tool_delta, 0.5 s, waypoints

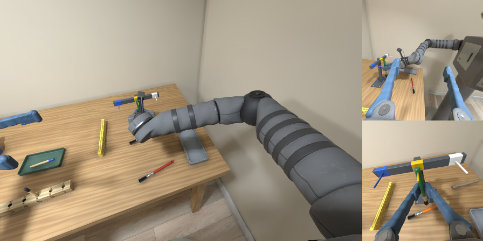R -189 472 522, -30 48 82, 94 0 35, 10. L -348 260 209, 95 7 30, 31 -5 -95, 124. Camera 1429, 0 71 70, 100 0 0

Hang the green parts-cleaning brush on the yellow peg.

R499500501500501500529
